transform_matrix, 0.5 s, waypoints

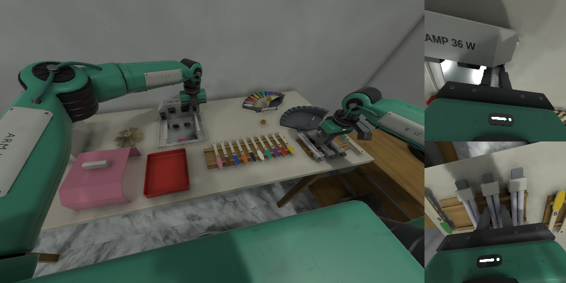R 414 -548 24, 1 0 -100, -1 100 0, 25. L 689 -46 46, -2 1 -100, 2 -100 -1, 16. Base. Head -12 49. Camera 127 -18 482, 65 -13 -75, -20 -98 0
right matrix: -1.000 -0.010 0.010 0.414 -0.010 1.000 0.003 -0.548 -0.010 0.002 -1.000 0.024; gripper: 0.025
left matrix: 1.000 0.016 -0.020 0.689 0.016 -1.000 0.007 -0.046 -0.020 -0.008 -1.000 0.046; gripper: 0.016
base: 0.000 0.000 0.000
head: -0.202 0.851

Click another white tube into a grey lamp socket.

right matrix: -1.000 -0.012 0.003 0.416 -0.012 1.000 -0.006 -0.548 -0.003 -0.006 -1.000 0.023; gripper: 0.019
left matrix: 1.000 0.010 0.001 0.693 0.010 -1.000 -0.006 -0.046 0.001 0.006 -1.000 0.043; gripper: 0.000
base: 0.001 0.001 -0.001
head: -0.200 0.851
